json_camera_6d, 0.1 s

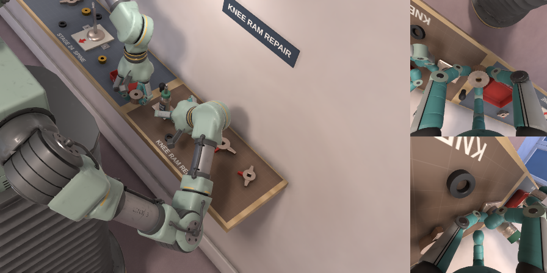R -95 -57 1282, -47 -5 88, -32 -92 -22, 17, tips 0 12 140, 16 10 109, -16 9 109. L -197 -117 1252, -11 61 78, -96 14 -25, 31, tips 0 24 146, 21 -12 145, -20 -11 145. Base. Camera 1814, 12 -61 -79
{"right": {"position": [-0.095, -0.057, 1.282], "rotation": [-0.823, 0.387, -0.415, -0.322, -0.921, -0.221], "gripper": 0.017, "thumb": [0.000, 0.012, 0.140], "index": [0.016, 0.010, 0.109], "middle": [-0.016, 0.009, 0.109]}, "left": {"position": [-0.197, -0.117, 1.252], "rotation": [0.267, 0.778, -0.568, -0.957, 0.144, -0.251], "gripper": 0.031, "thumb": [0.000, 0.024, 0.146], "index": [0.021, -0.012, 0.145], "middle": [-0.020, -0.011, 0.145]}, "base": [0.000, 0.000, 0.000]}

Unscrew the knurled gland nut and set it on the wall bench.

{"right": {"position": [-0.099, -0.044, 1.296], "rotation": [-0.821, 0.380, -0.425, -0.329, -0.925, -0.191], "gripper": 0.033, "thumb": [0.000, -0.036, 0.157], "index": [0.017, 0.010, 0.109], "middle": [-0.017, 0.009, 0.109]}, "left": {"position": [-0.202, -0.098, 1.278], "rotation": [0.247, 0.783, -0.571, -0.962, 0.125, -0.244], "gripper": 0.017, "thumb": [0.000, 0.007, 0.138], "index": [0.001, 0.002, 0.133], "middle": [-0.001, 0.000, 0.135]}, "base": [0.000, 0.000, 0.000]}
